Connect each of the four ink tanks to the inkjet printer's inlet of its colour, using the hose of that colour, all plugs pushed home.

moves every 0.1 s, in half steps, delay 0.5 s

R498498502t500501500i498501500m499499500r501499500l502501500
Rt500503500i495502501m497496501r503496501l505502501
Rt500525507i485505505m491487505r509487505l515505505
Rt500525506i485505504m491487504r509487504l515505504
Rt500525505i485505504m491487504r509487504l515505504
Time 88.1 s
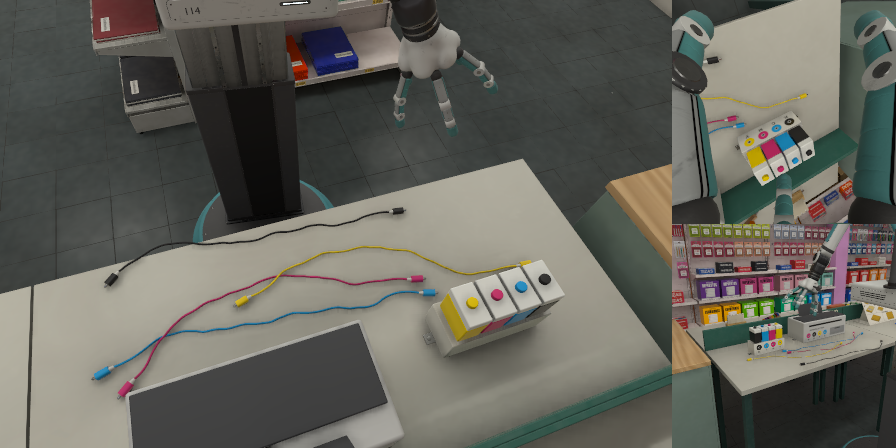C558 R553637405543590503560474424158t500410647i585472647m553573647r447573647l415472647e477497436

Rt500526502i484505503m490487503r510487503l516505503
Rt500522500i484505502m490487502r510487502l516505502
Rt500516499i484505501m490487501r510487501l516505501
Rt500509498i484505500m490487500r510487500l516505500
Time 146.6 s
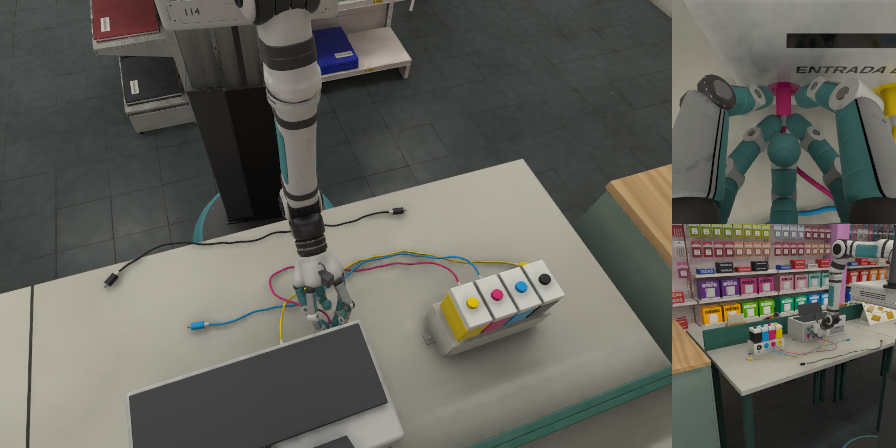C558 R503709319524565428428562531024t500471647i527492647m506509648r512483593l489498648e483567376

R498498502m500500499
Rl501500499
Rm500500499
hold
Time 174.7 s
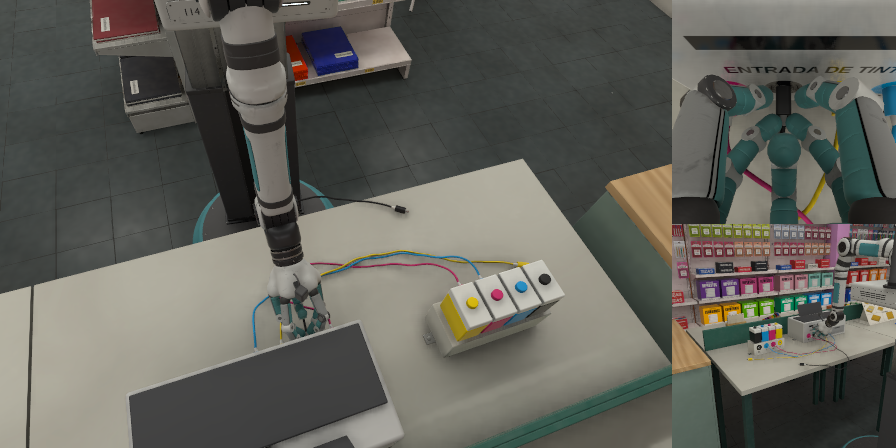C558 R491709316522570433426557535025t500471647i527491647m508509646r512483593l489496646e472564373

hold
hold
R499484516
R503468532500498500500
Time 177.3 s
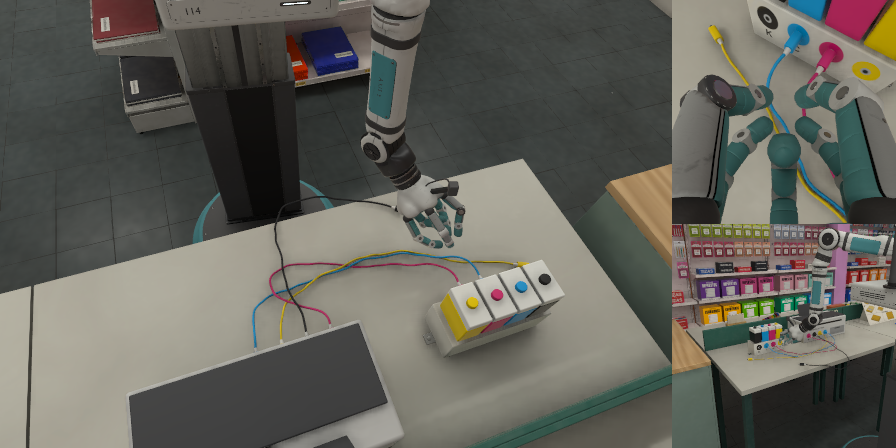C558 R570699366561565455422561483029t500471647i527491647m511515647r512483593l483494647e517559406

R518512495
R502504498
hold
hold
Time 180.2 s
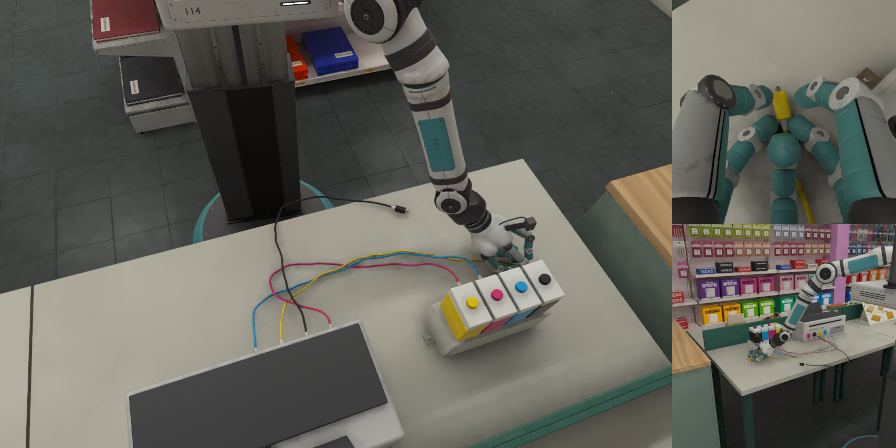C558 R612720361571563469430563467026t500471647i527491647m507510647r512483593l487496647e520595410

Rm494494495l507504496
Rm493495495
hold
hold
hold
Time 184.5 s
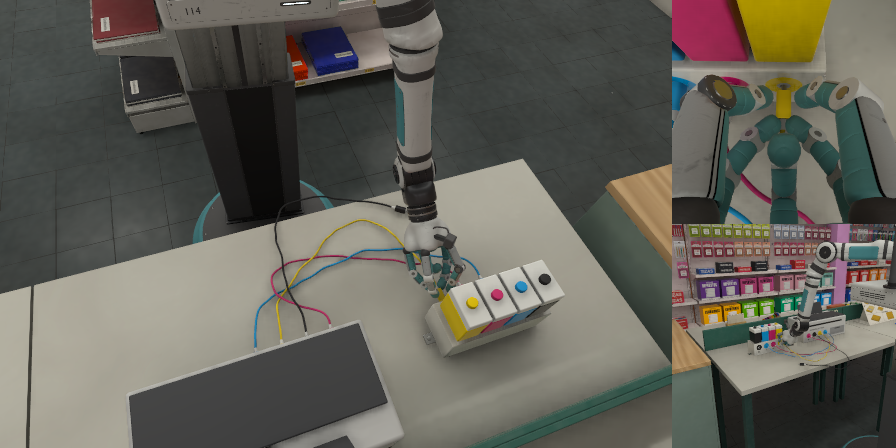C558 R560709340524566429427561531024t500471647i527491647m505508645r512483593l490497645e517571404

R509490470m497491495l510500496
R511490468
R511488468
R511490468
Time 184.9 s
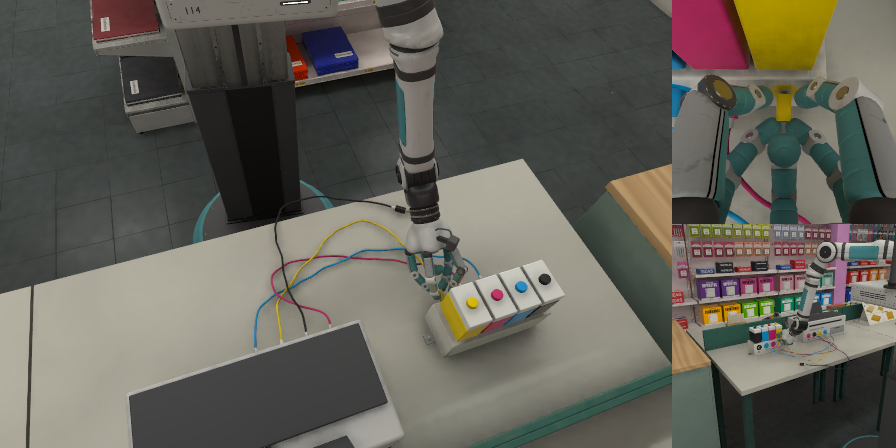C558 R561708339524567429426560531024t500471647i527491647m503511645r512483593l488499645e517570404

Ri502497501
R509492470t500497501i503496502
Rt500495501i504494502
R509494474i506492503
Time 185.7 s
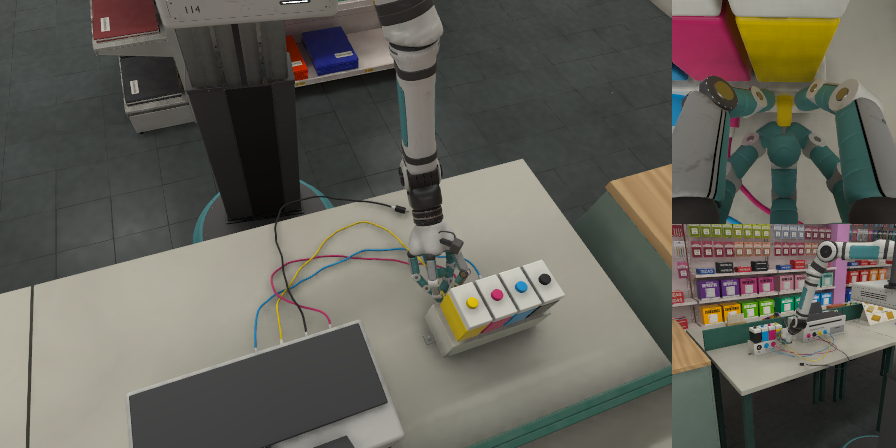C558 R561707337524567430426559532025t500474645i526493646m501514645r512483593l486503646e516570403

R494502510i498507498m493495496l507505496
R494500508i499502499m493497496l506506496
R494498508
hold
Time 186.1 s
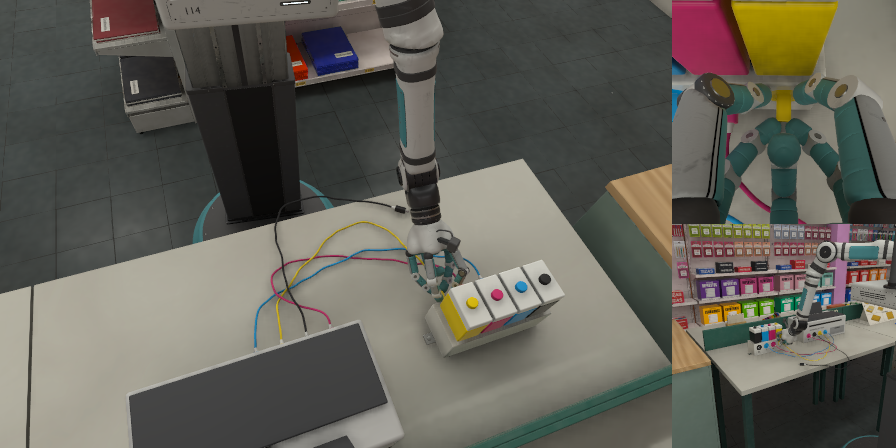C558 R561709339524566429427561531025t500469647i529487648m505509645r512483593l490498646e517571403

hold
hold
Ri500499501m504505501l494498501
hold
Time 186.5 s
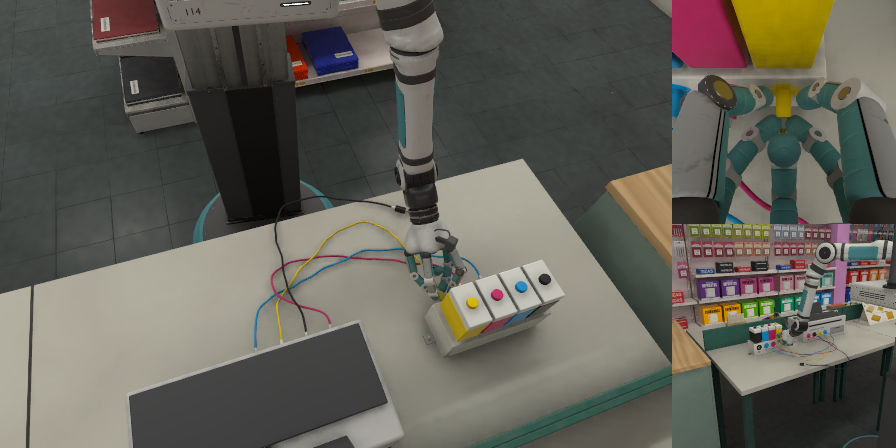C558 R560709339525566429427561531023t500472647i527492646m505508645r512483593l490497646e517571404

Rm504505500l494498500
R498498502m504505500l494498500
hold
Rm502502502l498499501
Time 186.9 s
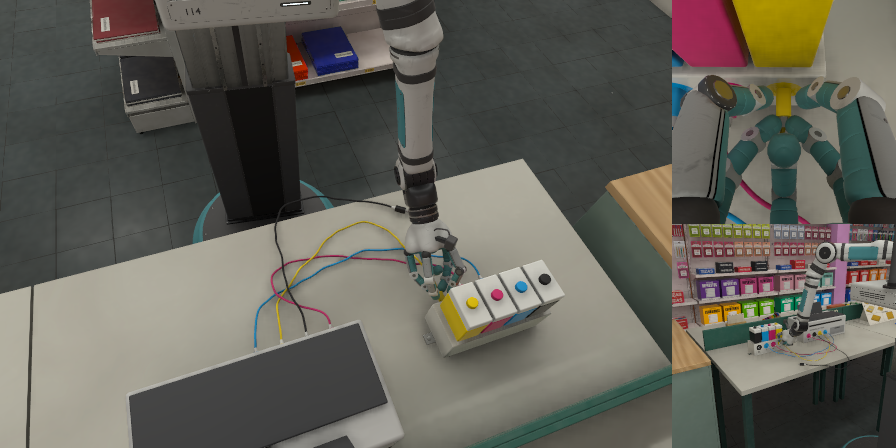C558 R560709339525566429427561531024t500472647i527492646m506508645r512483593l490497646e518571404

hold
hold
hold
R493486516
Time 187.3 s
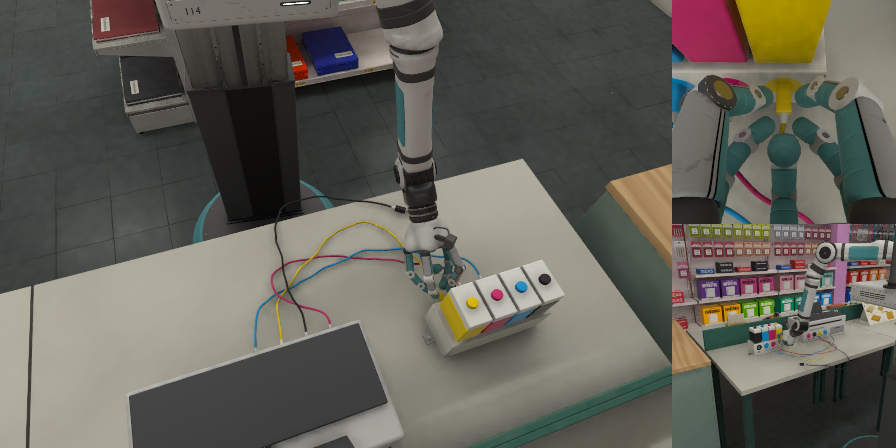C558 R560709340524566429427561531029t500472647i528491647m510514645r512483593l483494646e518571404

R487474534500498500500
R478466555500490500500
R467470575500482500500
R459478589500476500500
R457488595502474500500
R459494597502472500500
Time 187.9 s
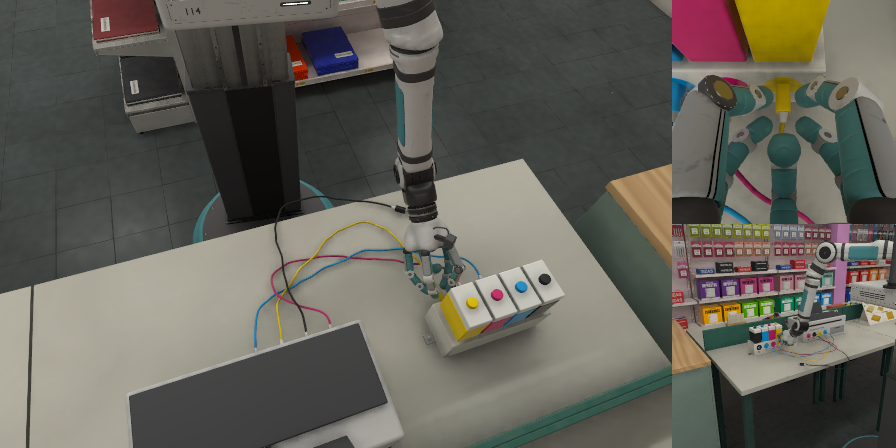C558 R559708342525566429427561531030t500472647i527491647m511515647r512483593l482494647e518568405

R459500597502470500500
R457504597500470500500
R457510597500468500500
R457514595502466500500
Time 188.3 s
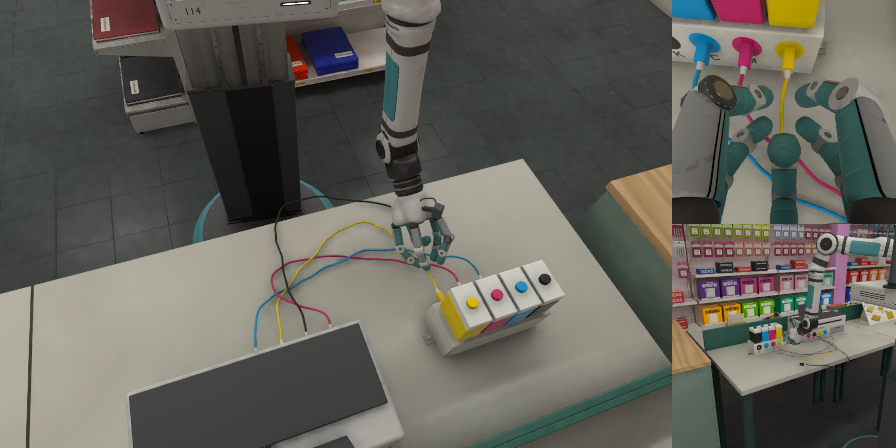C558 R553703359534566433423560521030t500472647i527491647m511515647r512483593l482494647e519559409

R457516593502466500500
R461520587502466502500
R465522575500468502500
R476520549500474500500
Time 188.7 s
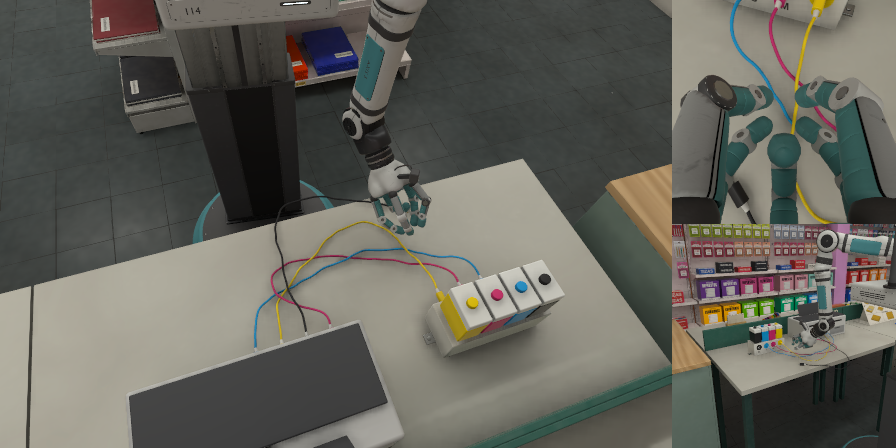C558 R543703382549567444420560501030t500472647i527491647m511515647r512483593l482494647e521560412

R485516528502482500500
R494508510
R496502504
R498500502500498498500
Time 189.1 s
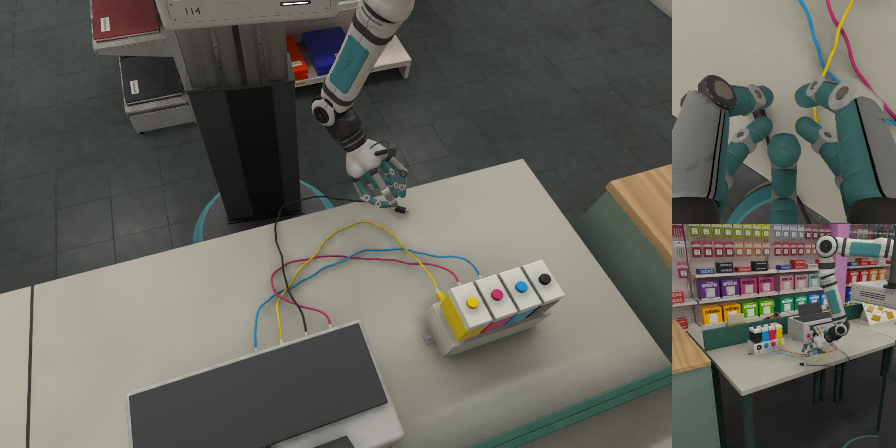C558 R537707399559568457421559484029t500472647i527491647m511515647r512483593l482494647e523568413

hold
R498498500500500500500
hold
hold
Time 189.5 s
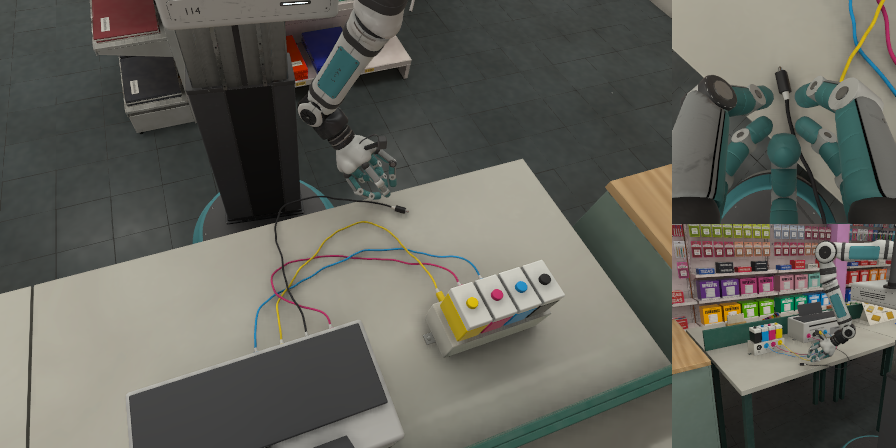C558 R534710405563568464423559476029t500472647i527491647m511515647r512483593l482494647e522571411

R510508492
R523520483498502498500
R531532477
R531538477498502498500
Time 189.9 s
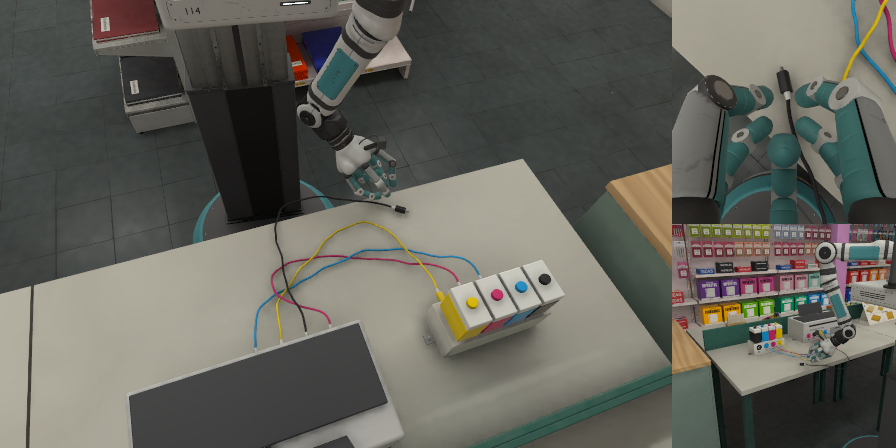C558 R534710405564568464423559476029t500472647i527491647m511515647r512483593l482494647e522571410

R523534483
R512526492
R504512498
Rm499501500l499501500
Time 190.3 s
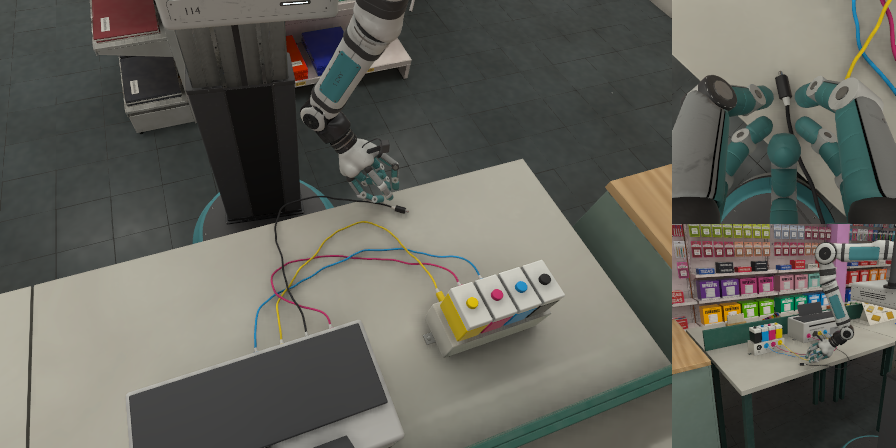C558 R537713402564567463423560476029t500472647i527491647m511515647r512483593l482494647e522574410

Rm498503501l497503501
Rm497505501l496504501
Rm492498500l505507500
R498502502l505507500
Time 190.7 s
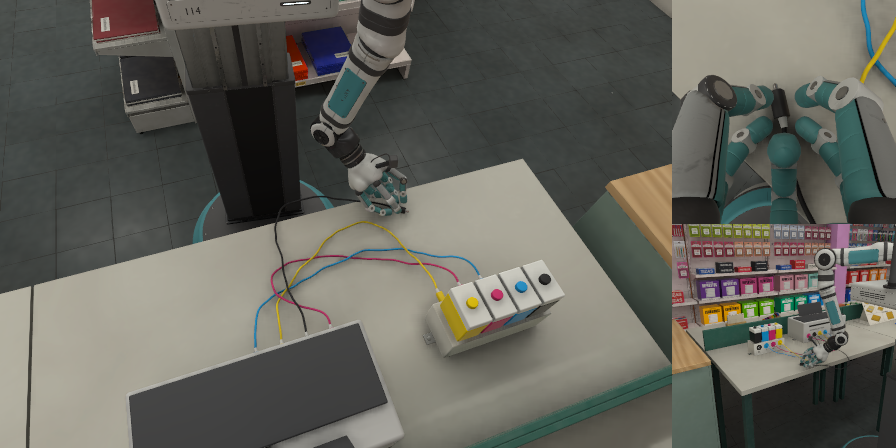C558 R542720399564567462424560476029t500472647i527491647m512513646r512483593l484493646e522579410

Rl503506500
Rm498503502l497503502
Rm501507503l493501503
Rm502508504l491500504
hold
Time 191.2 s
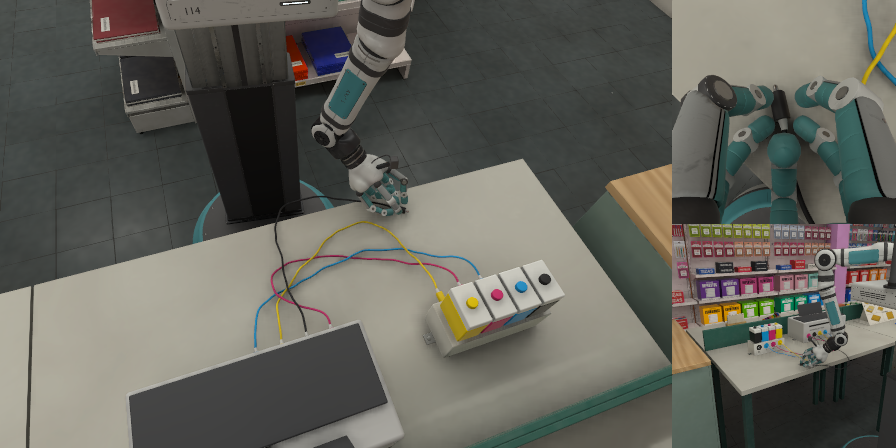C558 R542720399564567462424560476025t500472647i527491647m507510646r512483593l489496646e522579410

hold
hold
hold
hold
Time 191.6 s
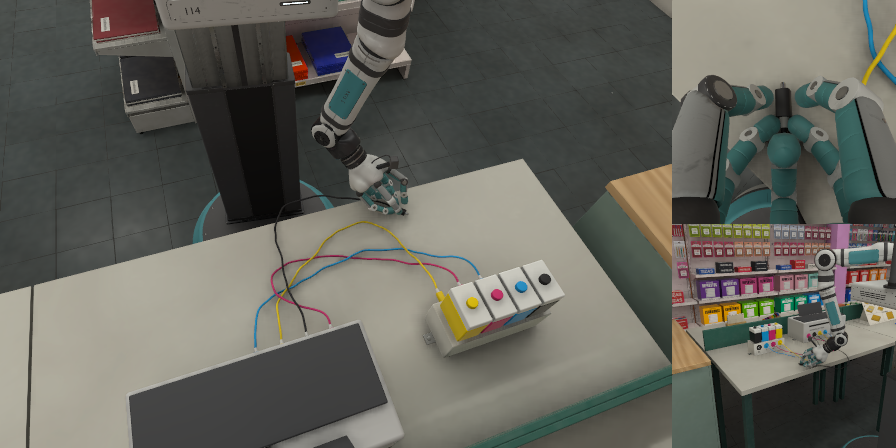C558 R542720399564566462424560476025t500472647i527491647m507509646r512483593l489496646e522579410

Rm492489492l513504492
hold
hold
Rm492493494l509505494
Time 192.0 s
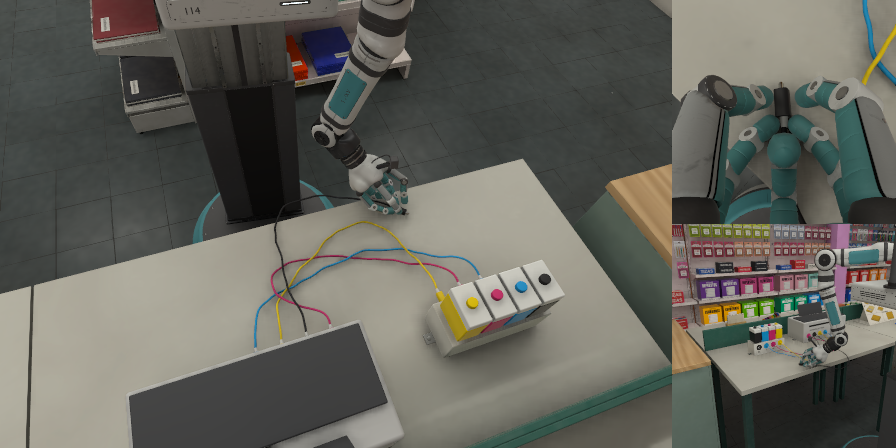C558 R542720399564566462424560476025t500472647i527491647m507510647r512483593l489496647e522579410

Rm492494495l508506495
hold
hold
hold
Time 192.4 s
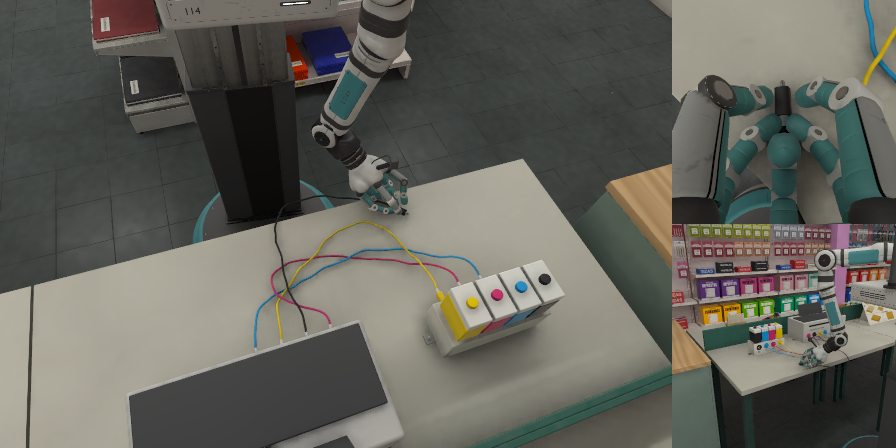C558 R542721399564567462424560476023t500472647i527491647m507506645r512483593l492495645e522580410

hold
R502480498
R510460492500502500500
R531446479500512500500
R549442468500522500500
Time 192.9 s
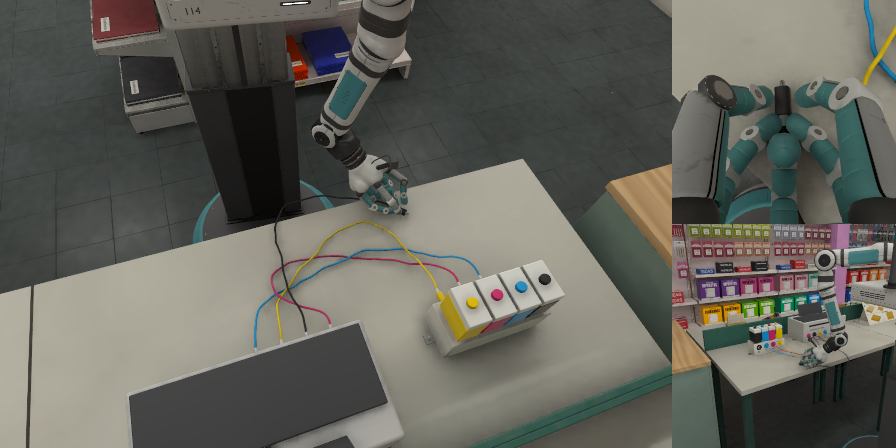C558 R542721399564567462424560476023t500472647i527491647m506506645r512483593l492496645e522580410

R568448456500528500500
R578456449500530500500
R582466445500530500500
R582474443498530500500
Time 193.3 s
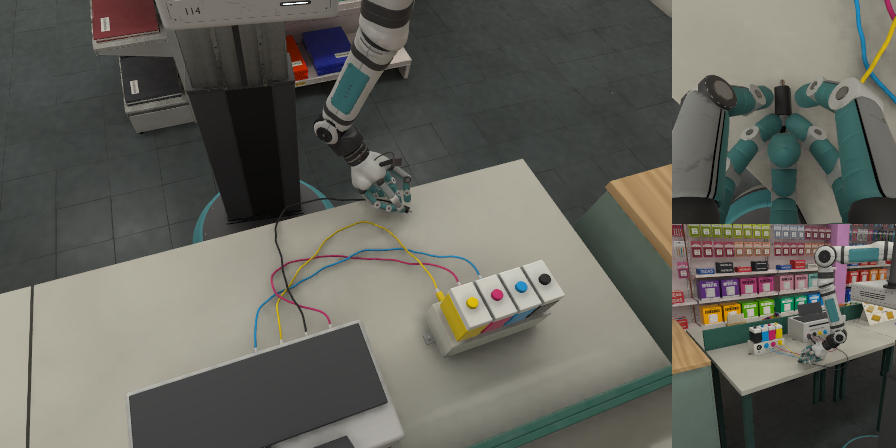C558 R545714397563567460423560479023t500472647i527491647m506506646r512483593l492496645e523572412

R582482443498530500500
R582486441500530500500
R582492439500532500500
R582500439500532500500
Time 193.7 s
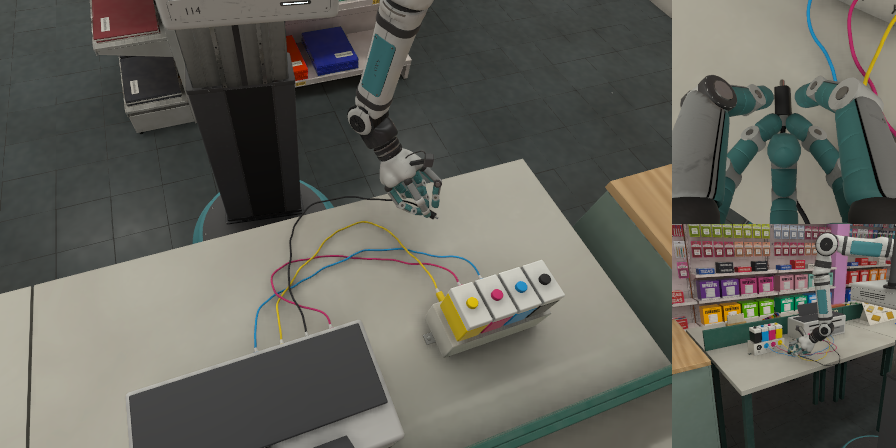C558 R561705385553567448420560496023t500472647i527491647m506506646r512483593l492496645e525561419

R576510439498530500500
R566516442498530500500
R546522455500524500500
R525522471500516498500
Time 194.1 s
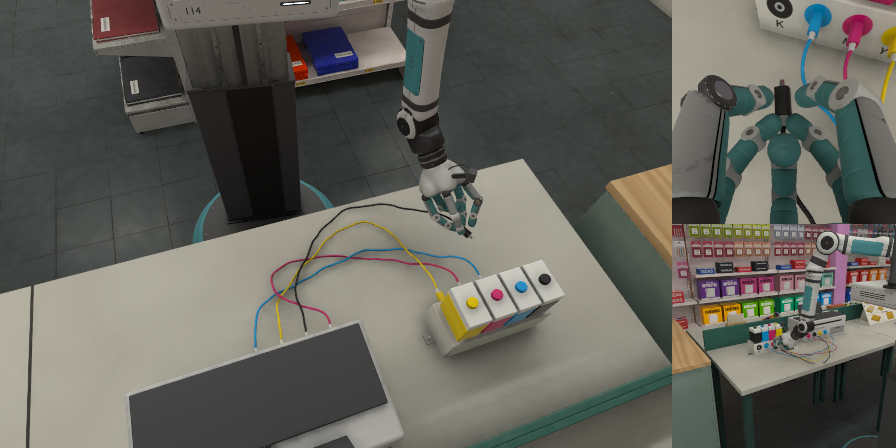C558 R579702372540567437421560514023t500472647i527491647m506506646r512483593l492496645e527563423

R507512484
hold
R496498500
hold
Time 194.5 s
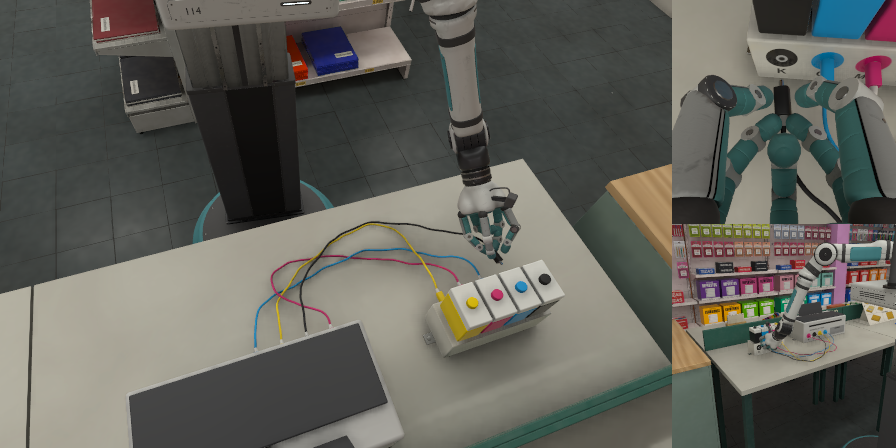C558 R594706360526567430426560530023t500472647i527491647m506506646r512483593l492496645e528576423

hold
R498498494502504500500
R498500488502506500500
R500500488502506500500
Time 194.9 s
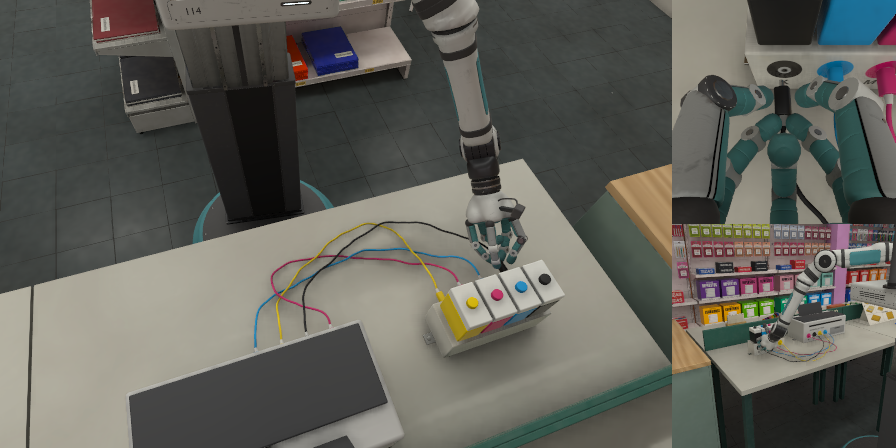C558 R595708357524567429427560532023t500472647i527491647m506506646r512483593l492496645e528580423

R502502490500504500500
R502502492
R498502494
R500496494
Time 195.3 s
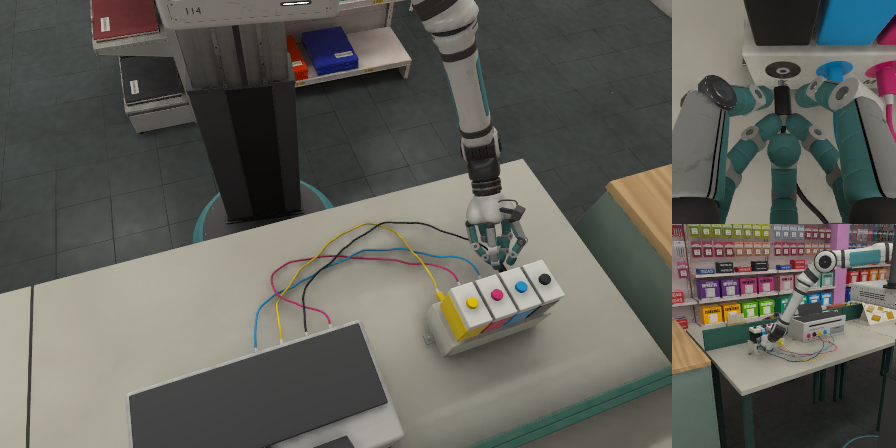C558 R595708356522567429428560534023t500472647i527491647m506506646r512483593l492496645e528582422

R502494492500498500500
R502492488500496500500
R502492486500496500500
R503492482
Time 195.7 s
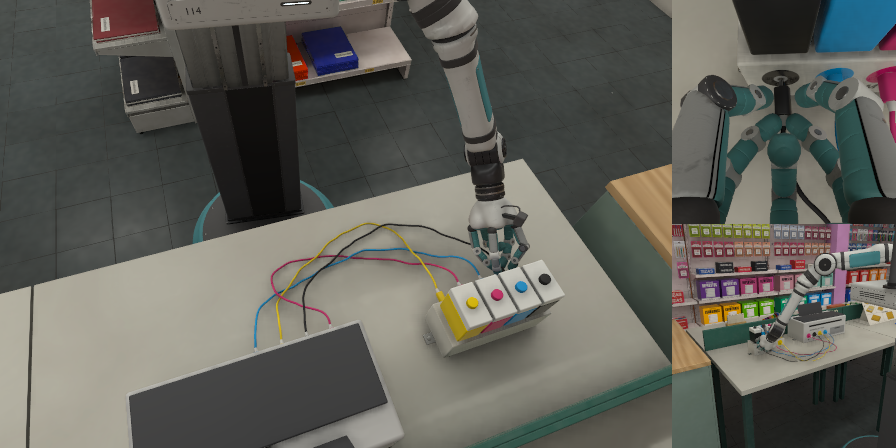C558 R596709354521567429428560536023t500472647i527491647m506506646r512483593l492496645e527584422

R505492480
R505490478m495490494l511501494
R505490474
R507490472m495489494l511500494
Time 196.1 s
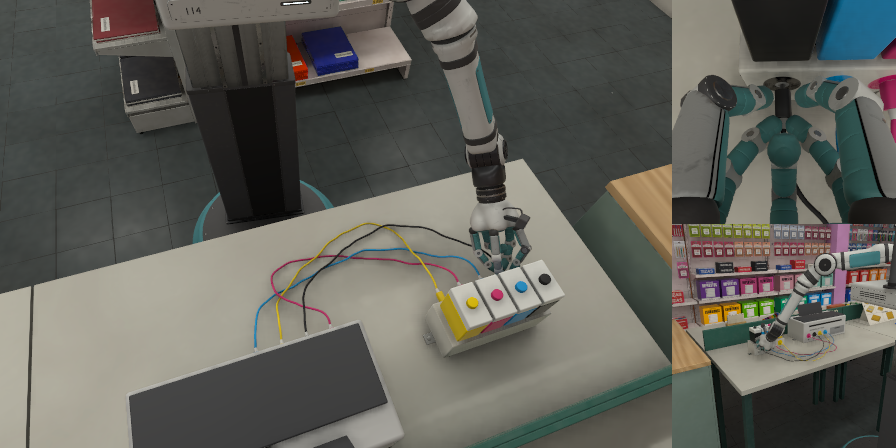C558 R596709353522568430427559534024t500472647i527491647m505509646r512483593l490499646e527584421

R507492472
R507490470
R507488466
Ri501498500
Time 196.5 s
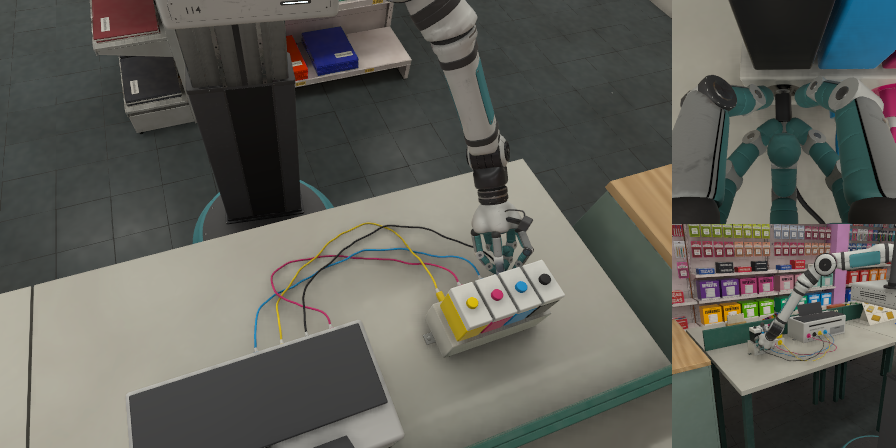C558 R597708350522568430427559534025t500472647i527491647m503511646r512483593l489501646e527584420

Rt500496501i503496501
Rt500494501i504494501
Rt500493501i506492502
R505492472t500492502i507490502
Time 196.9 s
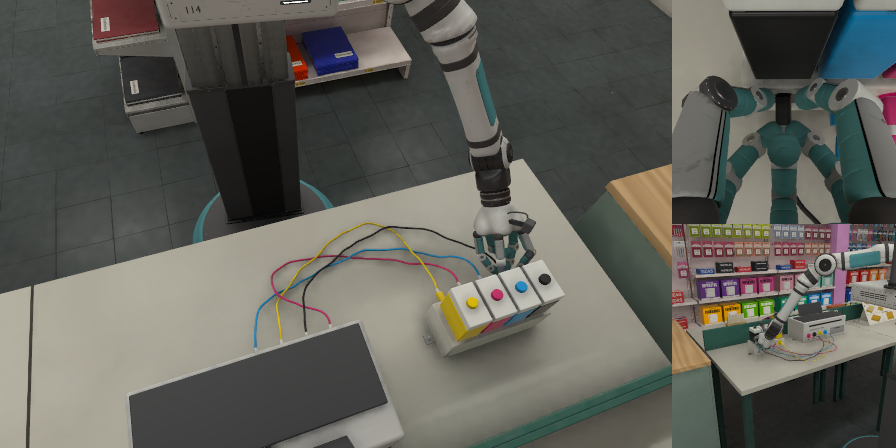C558 R598708350522569431427558535024t500474646i526493646m500514646r512483593l486504646e526585419

R500498488
R498504504
R496508510
R494506512t500505501i499507501m495490494l512501494
R494502508t500505500i496512500m493493495l509505495
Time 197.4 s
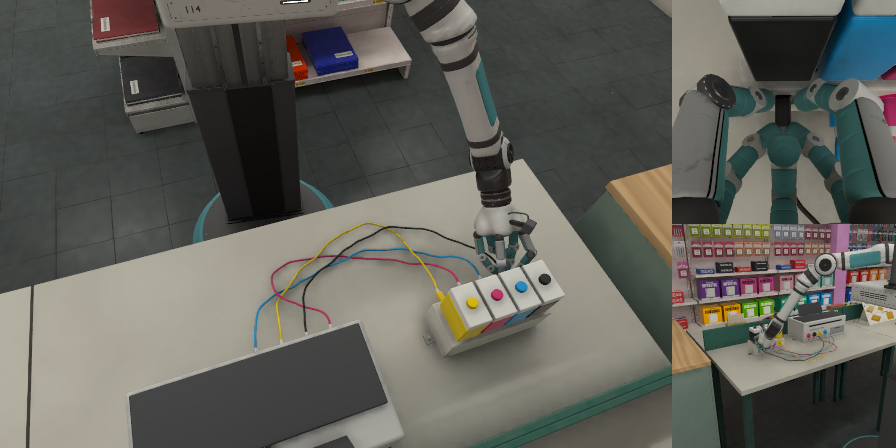C558 R597708350522569431427558535025t500473645i526492645m500514646r512483593l486504646e526584419

R494498506i495510499m492495495l507507495
Ri498501499l507508495
R496498506i500496500
Rt500499500
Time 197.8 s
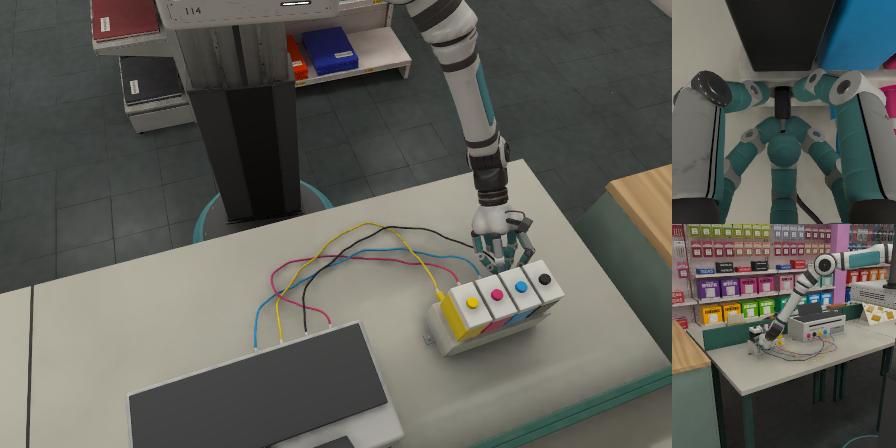C558 R597709351522568430427560534023t500470647i530489648m505507645r512483593l490496646e527585420

hold
Rm504505501l494498501
hold
Rm504506501l494498501
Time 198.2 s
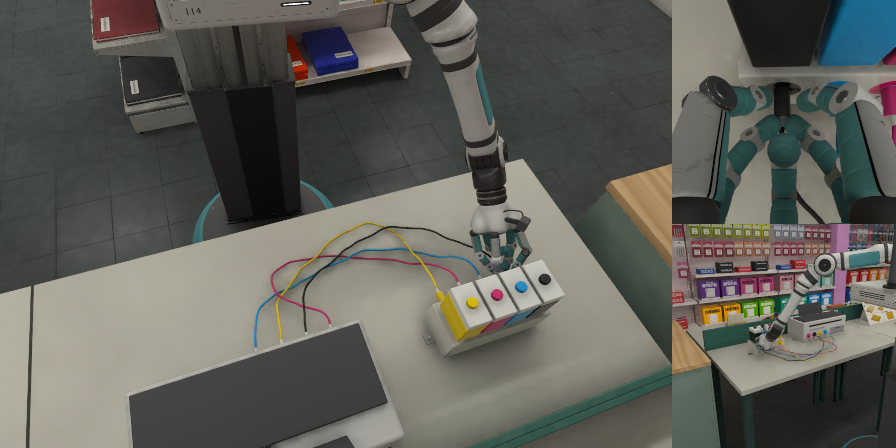C558 R597709352522567430428560534022t500472647i526494647m505507646r512483593l490497646e527584420

Rm504506500l494498500
hold
Rl498500500
hold
Rm500500501
